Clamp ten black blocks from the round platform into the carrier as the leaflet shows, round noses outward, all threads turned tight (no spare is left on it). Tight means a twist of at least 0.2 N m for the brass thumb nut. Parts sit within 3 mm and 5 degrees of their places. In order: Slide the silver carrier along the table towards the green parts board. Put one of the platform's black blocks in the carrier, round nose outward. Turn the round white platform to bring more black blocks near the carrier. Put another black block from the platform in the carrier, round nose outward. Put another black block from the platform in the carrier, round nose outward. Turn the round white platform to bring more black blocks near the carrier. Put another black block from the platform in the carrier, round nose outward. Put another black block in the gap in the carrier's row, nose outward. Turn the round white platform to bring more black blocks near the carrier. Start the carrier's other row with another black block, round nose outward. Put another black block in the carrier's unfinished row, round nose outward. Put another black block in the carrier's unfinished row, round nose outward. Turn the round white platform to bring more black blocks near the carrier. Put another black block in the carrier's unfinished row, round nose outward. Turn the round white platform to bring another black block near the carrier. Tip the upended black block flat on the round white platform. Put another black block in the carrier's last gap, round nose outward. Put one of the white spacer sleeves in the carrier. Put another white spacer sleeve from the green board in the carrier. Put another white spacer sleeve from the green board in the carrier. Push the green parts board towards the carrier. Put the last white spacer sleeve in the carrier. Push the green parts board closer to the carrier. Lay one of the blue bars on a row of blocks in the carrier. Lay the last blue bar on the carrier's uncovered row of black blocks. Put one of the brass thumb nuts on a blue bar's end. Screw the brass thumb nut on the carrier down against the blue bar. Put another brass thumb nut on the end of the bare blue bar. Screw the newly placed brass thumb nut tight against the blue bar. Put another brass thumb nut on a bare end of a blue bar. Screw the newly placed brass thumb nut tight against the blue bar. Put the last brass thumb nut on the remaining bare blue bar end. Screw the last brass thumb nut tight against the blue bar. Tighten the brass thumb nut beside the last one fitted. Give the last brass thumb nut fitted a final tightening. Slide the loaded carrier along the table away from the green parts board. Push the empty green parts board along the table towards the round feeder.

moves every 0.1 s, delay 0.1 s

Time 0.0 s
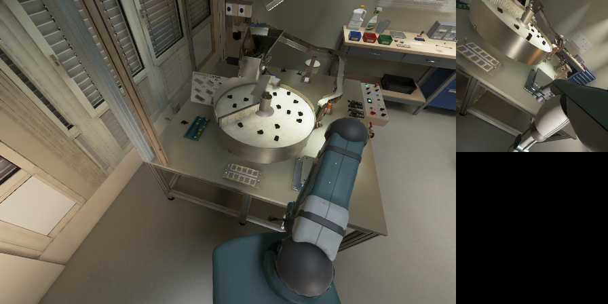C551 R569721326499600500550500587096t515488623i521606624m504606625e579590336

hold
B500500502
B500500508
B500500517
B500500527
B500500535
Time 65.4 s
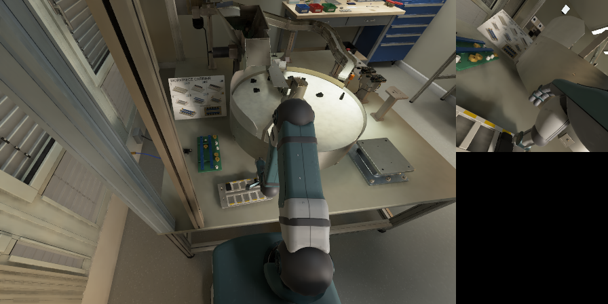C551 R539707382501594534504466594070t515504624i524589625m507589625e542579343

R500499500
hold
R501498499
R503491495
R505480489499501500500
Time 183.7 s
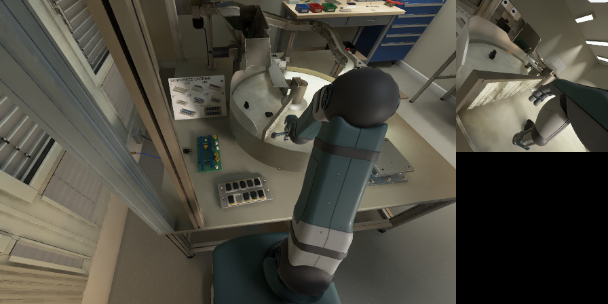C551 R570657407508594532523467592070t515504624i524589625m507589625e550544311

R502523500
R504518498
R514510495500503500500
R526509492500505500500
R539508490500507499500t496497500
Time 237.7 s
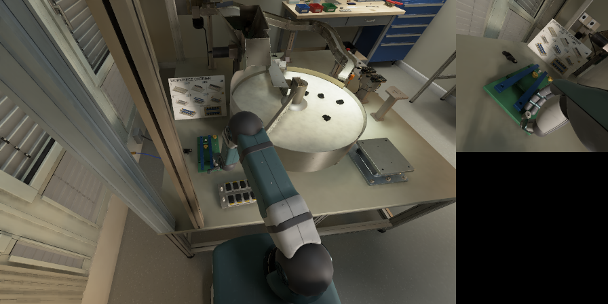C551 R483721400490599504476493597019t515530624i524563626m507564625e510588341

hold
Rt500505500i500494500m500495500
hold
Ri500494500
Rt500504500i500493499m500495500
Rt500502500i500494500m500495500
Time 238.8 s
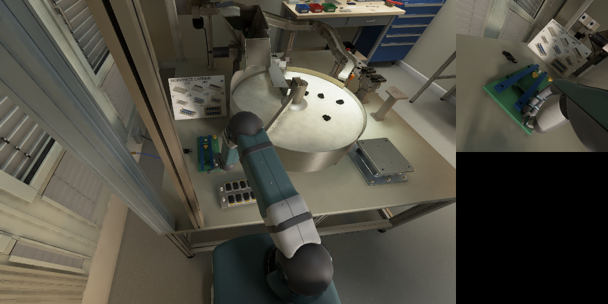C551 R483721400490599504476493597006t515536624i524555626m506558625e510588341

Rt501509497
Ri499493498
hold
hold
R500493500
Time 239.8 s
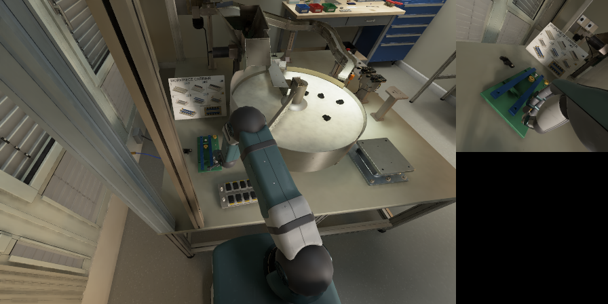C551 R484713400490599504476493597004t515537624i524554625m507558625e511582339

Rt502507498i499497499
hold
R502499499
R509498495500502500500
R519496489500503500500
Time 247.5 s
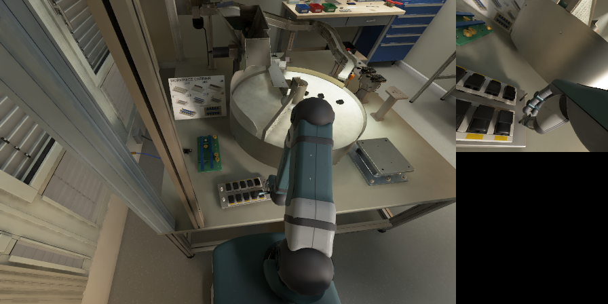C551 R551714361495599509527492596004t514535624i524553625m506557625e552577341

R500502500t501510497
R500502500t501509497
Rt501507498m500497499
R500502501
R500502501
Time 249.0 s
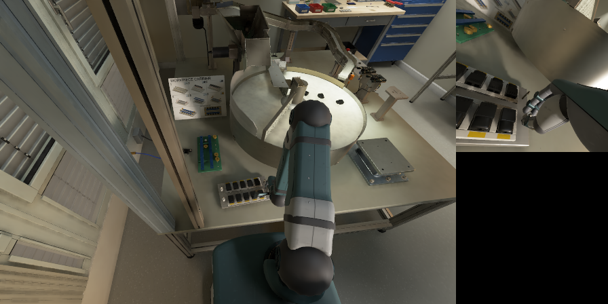C551 R551717360494599510527492596005t514535624i524554625m506557625e552580342

R500502500
R500502501
R500502500
R500502500
R500502500
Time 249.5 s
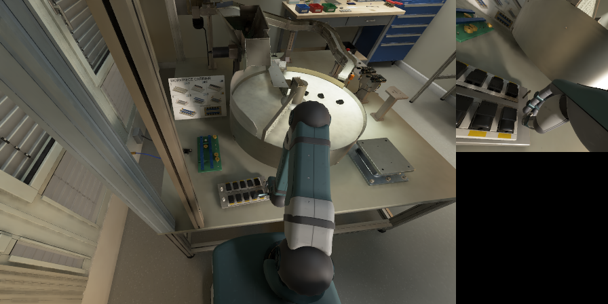C551 R551718360495599510527492596005t514536624i524554625m506557624e552581342

R499502501
R499502501
R500502500
R500502500t502509497
Rt501508497
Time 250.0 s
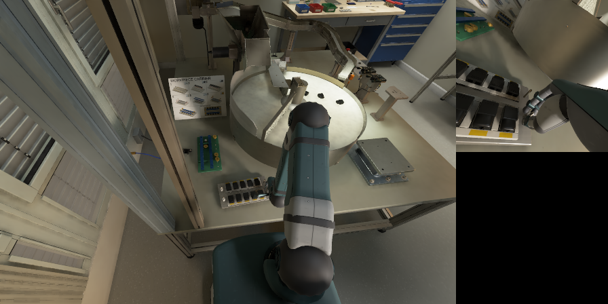C551 R551719360494599510527492596005t514536624i524554625m506557624e552582343

R500502501
R500502501
R500502500
R500502500t502510497
R500502500t501509498
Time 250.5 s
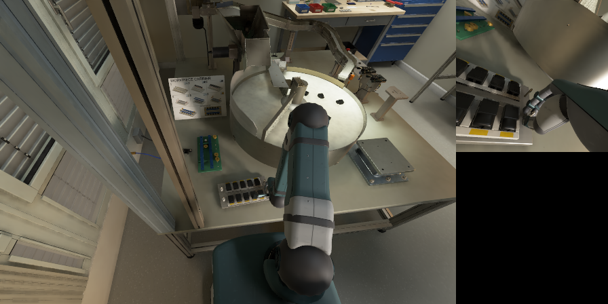C551 R551720360494599510527492596005t514536624i524554625m506557624e553583343

R500502500t501508498m500497499
hold
R499502501t501509497
R499503501t501510497i499496498m500496499
Rt502511496
R500503500
hold
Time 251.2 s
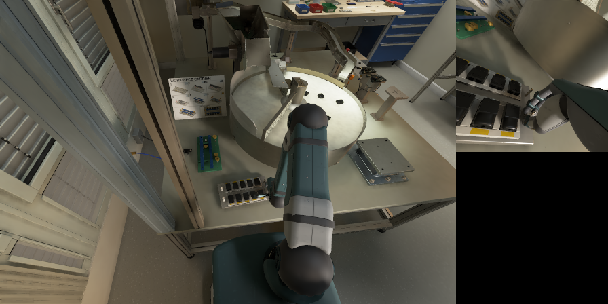C551 R551720361494599510527492596004t514536624i524553625m506557625e552584344

R500502500
hold
R500500500
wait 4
Rt501507498i499497499m500496498
R500500501t500502500i500499500m500499500
R500499501t500499500i500501500m500501500
R500497500t500497500i500503500m500504500
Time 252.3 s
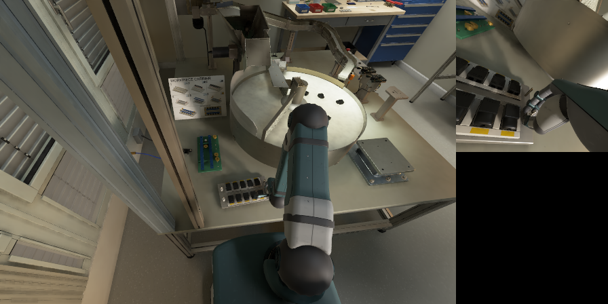C551 R551720360494599510527492596005t514536624i524554625m506557625e553584343

R499488500t500495500i500507500m500506500
R497479502500499500500t501485500i501517500m500516500
R490473506501496499500t501488500i500516500m500513500
R482472512502493499500i500511500m500508500
R472475520503490499500t500498500
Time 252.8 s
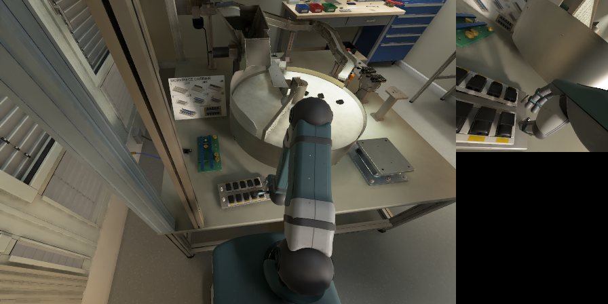C551 R549712362495599510524491597031t515524624i524569625m506571625e550575340

R465479527504488499500
R462485532504488499500
R461490534504488499500
R460494535504489499500
R459496535503490499500
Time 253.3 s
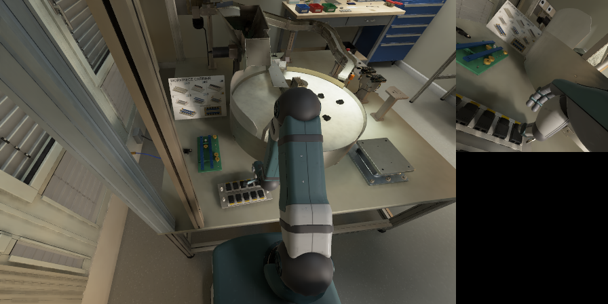C551 R532703376495599515504485599036t515521624i524572625m506572625e537567336

R458498534503490499500
R458499533504490500500
R457501531504491500500
R456502530503491500500
R456503529503492500500
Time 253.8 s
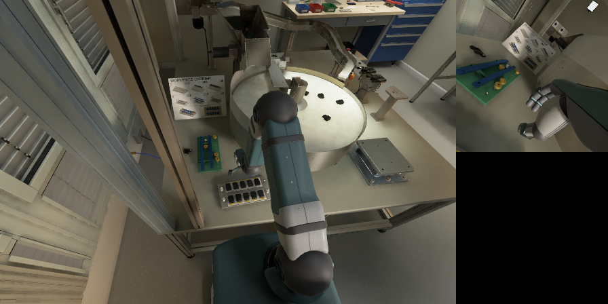C551 R511702395494598520486479597036t515522624i524572625m506572625e526570337

R455503528503492500500
R455505527503492500500
R455507527503493500500
R456509527503493500500
R456510526503493500500
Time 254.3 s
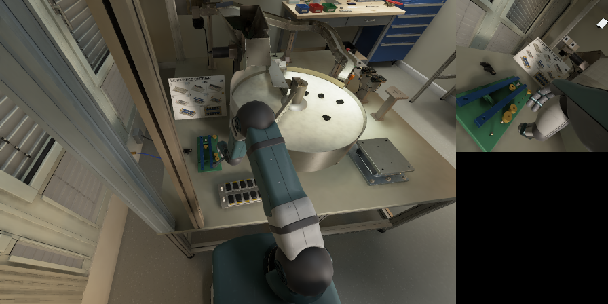C551 R488704410491597523472475593036t515522624i524572625m506572625e515580339

R457511525503494501500
R459511524503495501500
R468509519502496500500
R477506513502497500500
R489502507
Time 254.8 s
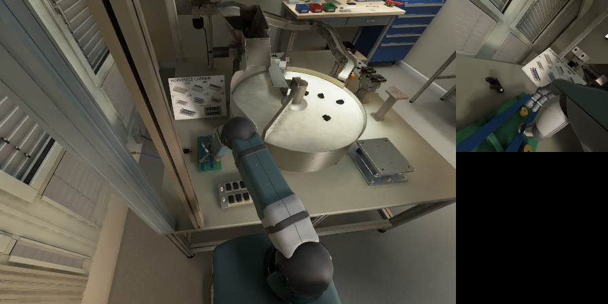C551 R467710423489596526462472588036t515522624i524572625m506572625e506594341

R496501502
hold
hold
R500504499500500500500t500494500i500506500m500506500
R499510499t500483500i500517500m500517500
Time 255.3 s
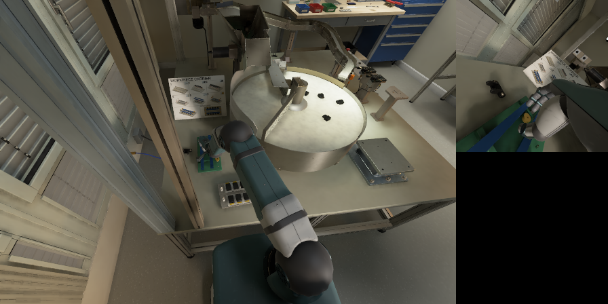C551 R464710425488596527461470587036t515522624i524572625m506572625e505596341

R499516500
R500519500
R501516498
R501510495
R503504488
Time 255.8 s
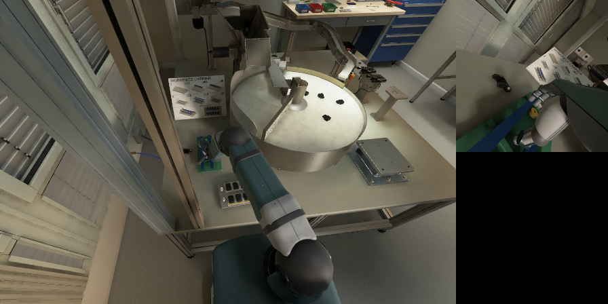C551 R464718425488596527461471587069t515505624i524589625m506589625e504603342

R506502482
R508500477500500500500
R509500475t501497500
R510500475
R510500475t501496500
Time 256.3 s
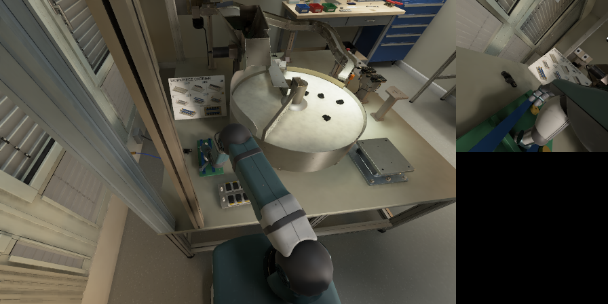C551 R467719415488595527461470587068t515506624i524589625m506589625e504599341

R509500476500499499500
R508500479
R505500488t500497500
R503497496
R501490500
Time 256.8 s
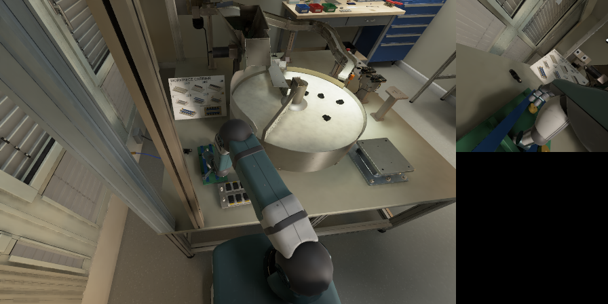C551 R471719405488595527460470587070t516504624i524589625m506589625e504594340

R500484500
R500481500t500501500
R500482500
R500489500t500502500
hold
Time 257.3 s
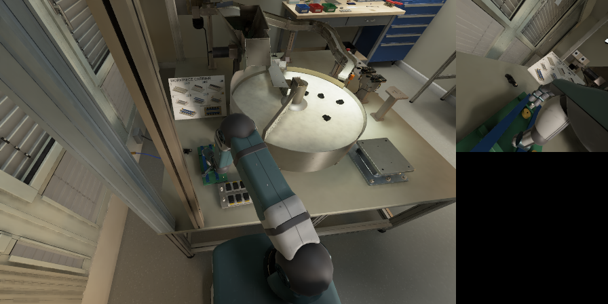C551 R471711404488595527460470587071t515503624i524589625m506589625e505587339

hold
hold
R499498507497501499500t500512500i500487500m500488500
R498497515494501498500
R497496524490501496500t500512500i500487500m500488500
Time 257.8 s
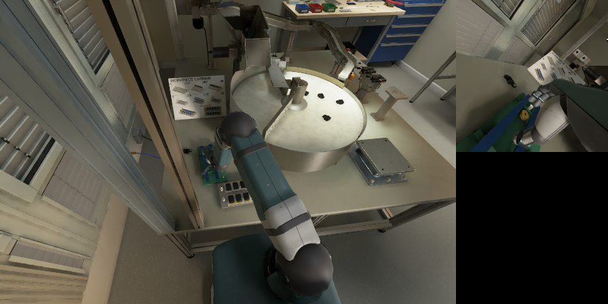C551 R471710406489596524460473588059t515509625i524583625m506584625e505586338

R496496531488502494500t500510500i500488500m500488500
R495495535486502494500t500510500i500488500m500488500
R495494535486502494500t500509500i500489500m500488500
R495494534487501494500t500510500i500495500m500495500
R496495532488501494500t500504500i500497500m500497500
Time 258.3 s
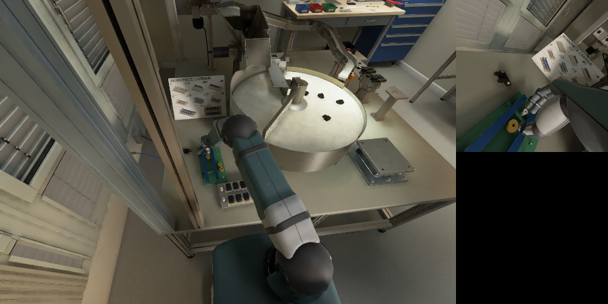C551 R469708422499600501462498592026t516524625i524565625m506565625e507590340

R497497525490501496500t500504500
R498497517493501497500i499498500m500498500
R499498508t500506498i499496499m500496499
Rt500503500i500499500m500499500
Rt499500500i500501500m500501500
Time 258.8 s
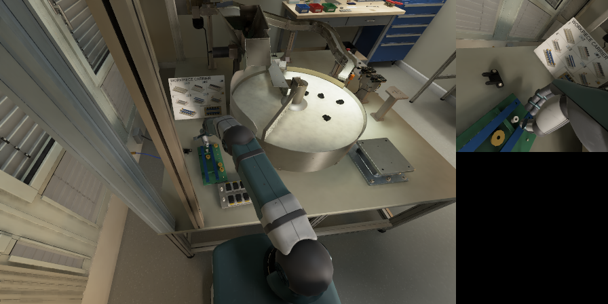C551 R468706431505599488463513592015t516531624i523561625m506562625e507603343

hold
R500502500500500500500
R500512500499500500500
R501523500
R501527500499500499500
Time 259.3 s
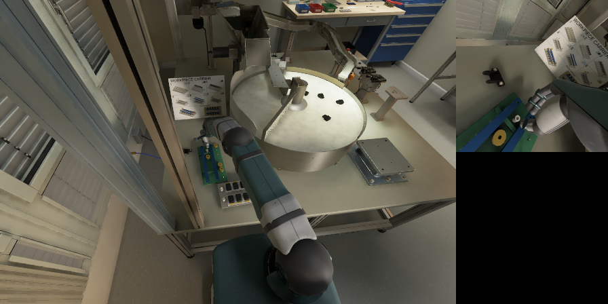C551 R468710431505599487463514592018t515530624i524563625m506564625e507605344

R500525500
R500519500
R500513500500500500500
R500507500
hold
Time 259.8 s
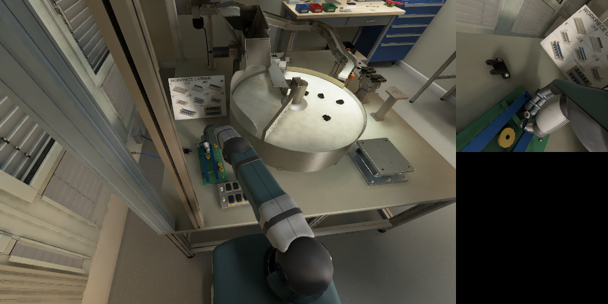C551 R468720431506599486463515592018t515530624i524563625m506564625e507616344

R500500500
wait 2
R500501500
hold
R500501500
hold
Rt500501500
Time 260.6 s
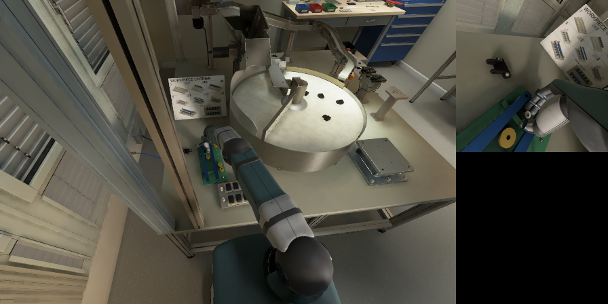C551 R468721431506599486463515592018t515530624i524563625m506564625e507617344

hold
Rt500505500i500496500m500495500
hold
Rt500506500i500495500
Rt500506500i500495500m500495500
Rt500507499i500495500m500495500
Rt500508499i500495500m500495500
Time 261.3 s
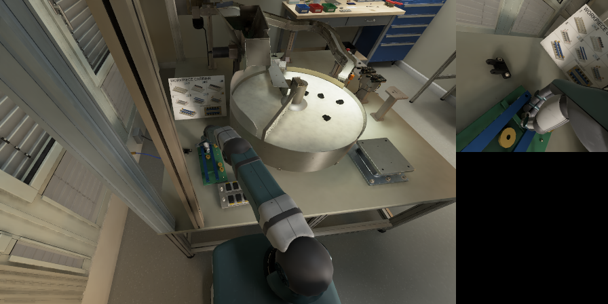C551 R468720431506599486463515592010t515533625i524557626m506557625e507617344

Rt500504499i500499500m500499500
Rt501508498i499498499m500499499
Rt501513496i499496498m500497498
Rt502516495i499494498m500495497
hold
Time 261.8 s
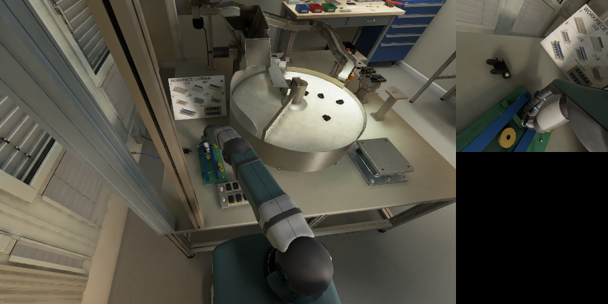C551 R468720431506599486463515592006t515535625i524556626m506556625e507617344

Ri499493498m500494497
Rt501513496
hold
hold
R500501500
R500500500
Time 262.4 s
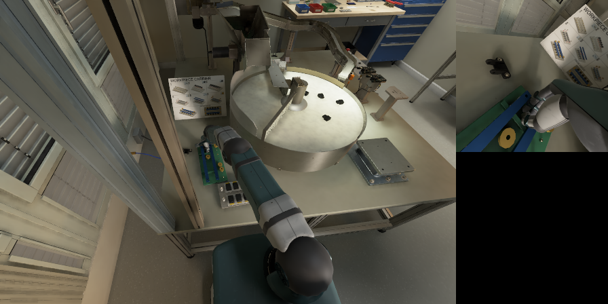C551 R468720431506599486463515592004t515536625i525555626m507556625e507617344

R500499500
R500498500
hold
hold
hold
R502489499
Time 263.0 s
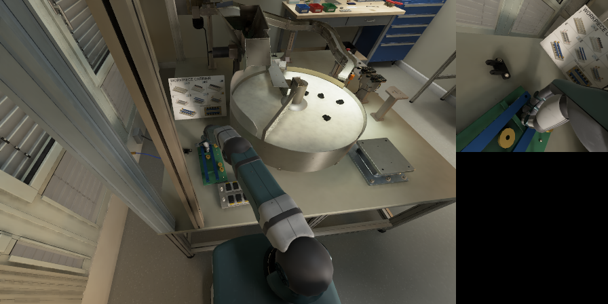C551 R468720431506599486463515592004t515536625i525555626m507556625e507617344

R504479497500501500500
R513477492501502500500
R524484484501503500500
R534489477501504500500
R541492472501505500500
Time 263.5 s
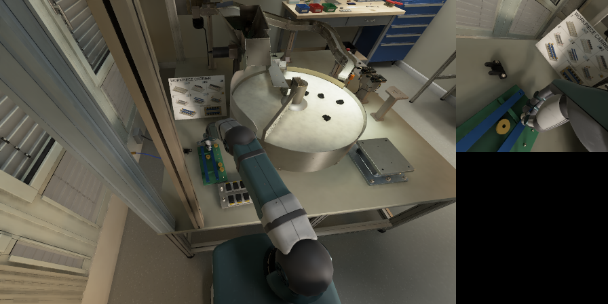C551 R473712428505599487465514593004t515536625i525555626m507556625e509602344

R544493470502505500500
R546493469502506500500
R546493469501506500500
R546494469501507500500
R546494470501507500500
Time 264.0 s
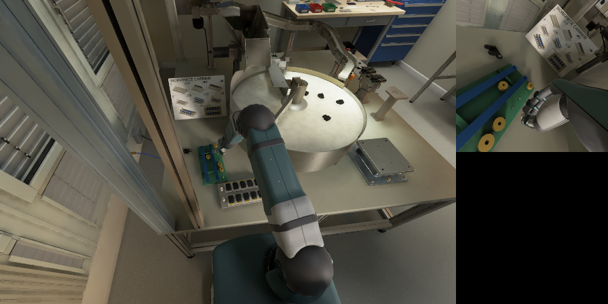C551 R495708412502600491474509596004t515536625i525555626m507556625e518581341

R546494470501507500500
R546493470501508500500
R547493469501509500500
R547494470502509500500t501512496i497493497
R546494470502509500500
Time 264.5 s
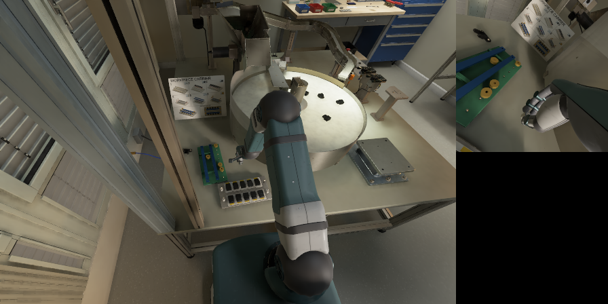C551 R519704395500600494488506599004t515536625i525555626m507556625e530569337

R546494470501510500500
R546494469501510500500
R543494472501510499500
R538496476501509499500
R527504483501506499500
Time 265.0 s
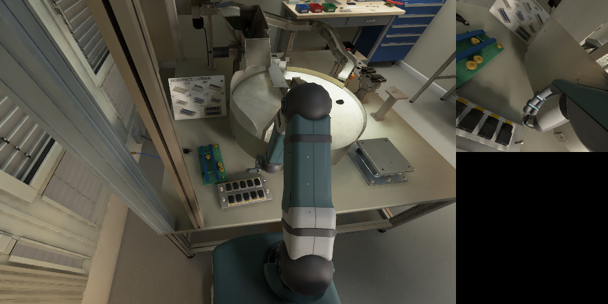C551 R541701379499600498506503600004t515536625i523556626m507556625e542562332

R516511491501504499500
R508510496500502500500
hold
R501500500
hold
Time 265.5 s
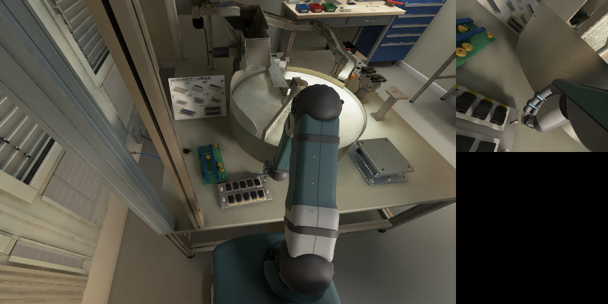C551 R549704374500600499513501599004t515536625i523556626m507556625e547564333

hold
R500502500499499499500
R500505500
R500506501499499499500
R500506501
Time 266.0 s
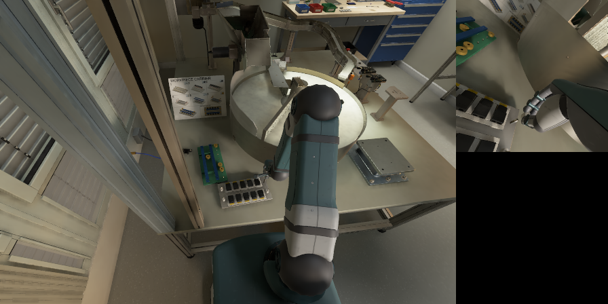C551 R549705374500600498512502599004t515536625i523556626m507556625e547564334

R500505500500500500500
R500505500
R500506500
R500506500
R500506500t500511496i499492497
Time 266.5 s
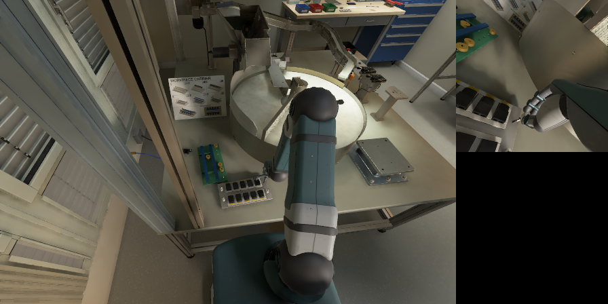C551 R549708374501600497512503599004t515536625i523556626m507556625e548567335

R500506500
R500506499
R500506500
R500505500
R500505500
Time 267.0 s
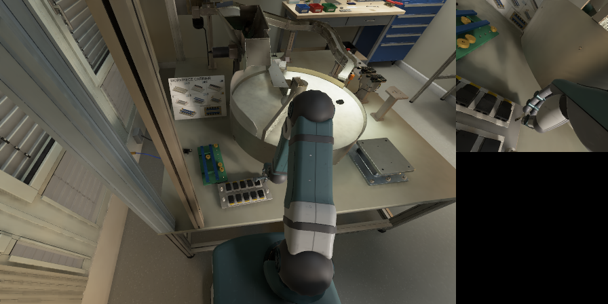C551 R549711374500600497512503599004t515536624i524555625m507556625e548570337

R500506500
R500506500
R500506500
R500506500
R500506500
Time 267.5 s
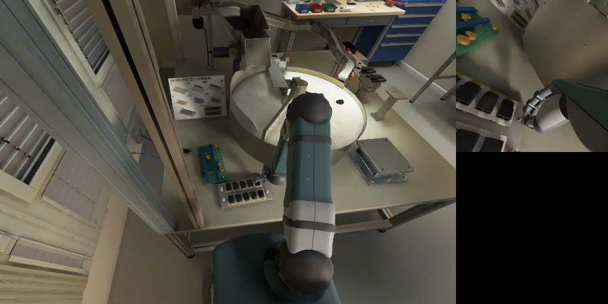C551 R549714374500600497512503599004t515536624i524555625m507556625e548573339

R500506500
R500505500
R500505500
R500506500
R501506500
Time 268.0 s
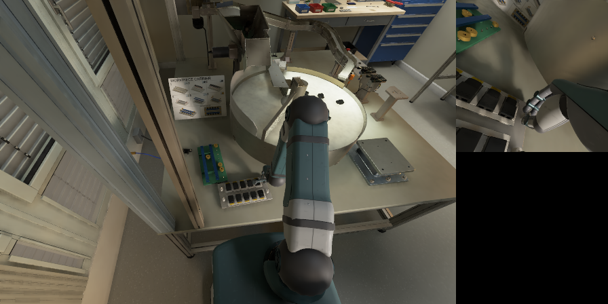C551 R549717374500600497512503599004t515536624i524555625m507556625e548576341

R501505500
R500503500
hold
hold
R500500500t500507498i499496498m499496498
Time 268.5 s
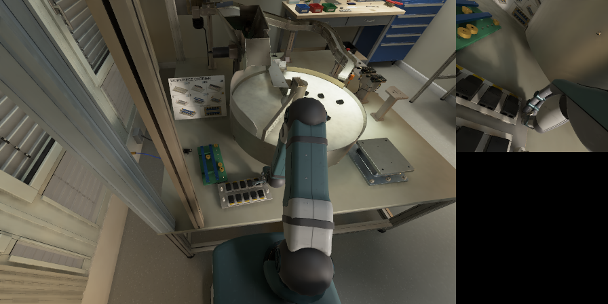C551 R549719374500600497512502599004t515536624i524555625m507555625e548578341

R500499500t500501500i500499500m500499500
Rt500498500i500502500m500502500
R500497500t500496500i500504500m501504500
R500488500t500493500i500509500m500509500
R498480501500499500500t500485500i499518500m500517500
R489478505502497500500t500489500i499514500m500513500
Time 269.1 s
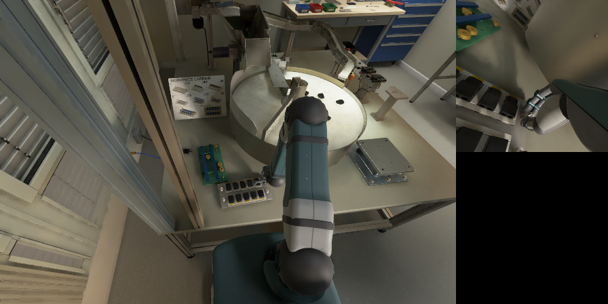C551 R549717374500600497512503599013t515532625i524559625m507559625e548576340

R478482509503495500500i499508500m500508500
R467487513504492500500t500499500
R459491517505490500500
R454493519506489500500
R451493520507489501500
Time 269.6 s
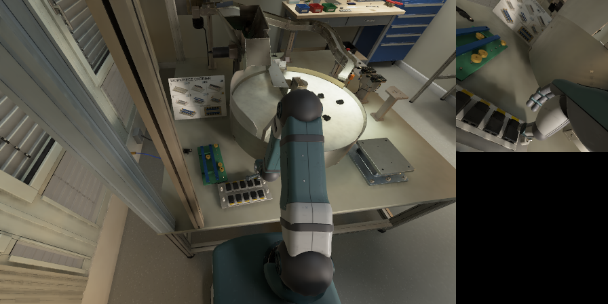C551 R536708380501600503500497600036t515521625i524573625m507572625e540569338

R450494520507489501500
R451495519507490501500
R451496519507490502500
R451497519507491502500
R451498519506491502500
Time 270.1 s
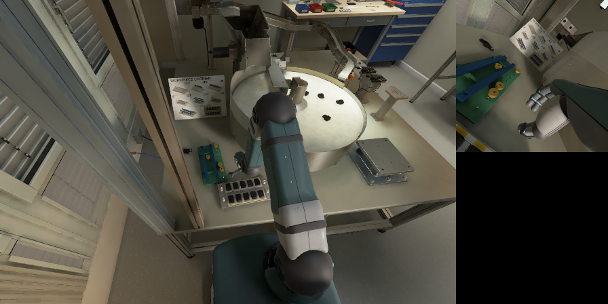C551 R512705391498599515481484597036t515521625i524573625m507572625e525572338

R451500519506492502500
R451502520507492503500
R451503520507492503500
R452504519506493503500
R452506519506493503500
